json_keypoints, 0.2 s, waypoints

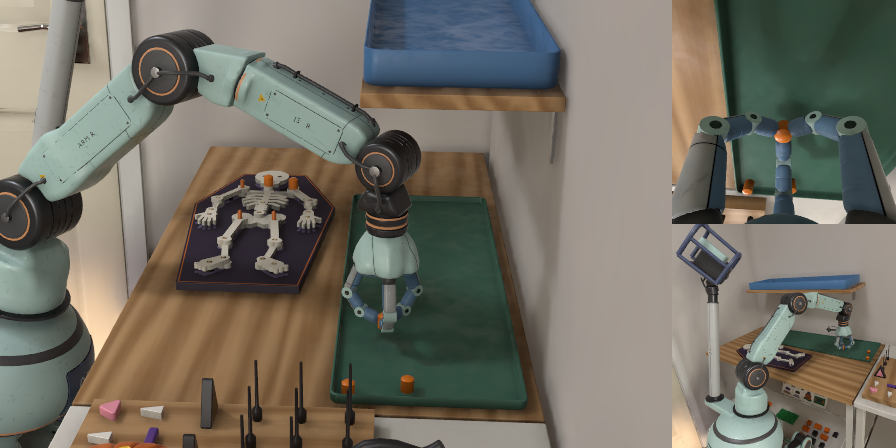R 562 -196 29, 0 0 -100, 93 -37 0, 13, tips 0 -15 132, 13 7 132, -12 6 132. Base. Camera 566 -1541 745, -5 92 -38, 100 6 1
{"arm": {"points": [561.7, -196.6, 148.8, 546.7, -190.4, 28.8, 577.0, -202.5, 28.8], "thumb": [0.0, -15.3, 131.7], "index": [12.5, 6.6, 131.8], "middle": [-12.0, 6.4, 131.8]}, "base": [0.0, 0.0, 0.000]}

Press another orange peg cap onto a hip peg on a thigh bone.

{"arm": {"points": [542.5, -157.8, 151.8, 533.2, -153.8, 31.8, 551.8, -161.2, 31.8], "thumb": [0.0, -9.8, 128.4], "index": [5.4, 3.0, 126.5], "middle": [-4.0, 2.5, 126.6]}}
